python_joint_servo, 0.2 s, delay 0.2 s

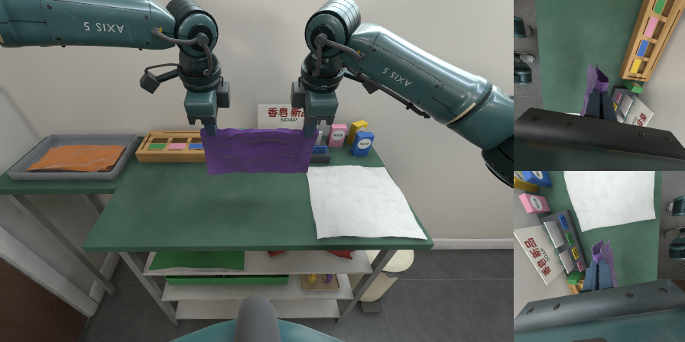R joints 86 25 -68 88 -108 104 147, 544 -109 206, 25 -2 -97, -97 -1 -25, 3. L joints 119 22 -116 86 -74 72 148, 544 96 205, 24 1 -97, 97 -1 24, 3. Torso joints 344. Base. Head 0 42. Camera 113 0 479, 74 0 -67, 0 -100 0
right.servo_j([1.500, 0.436, -1.187, 1.530, -1.887, 1.809, 2.566])
right.gripper.move(0.003)
left.servo_j([2.076, 0.380, -2.020, 1.501, -1.292, 1.262, 2.583])
left.gripper.move(0.003)
torso.move(0.344)
base.move(0.000, 0.000, 0.000)
head.move(0.001, 0.732)

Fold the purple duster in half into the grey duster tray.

right.servo_j([1.501, 0.432, -1.189, 1.527, -1.889, 1.810, 2.567])
right.gripper.move(0.002)
left.servo_j([2.076, 0.384, -2.021, 1.502, -1.293, 1.261, 2.581])
left.gripper.move(0.004)
base.move(0.024, 0.022, 0.051)
head.move(0.002, 0.732)
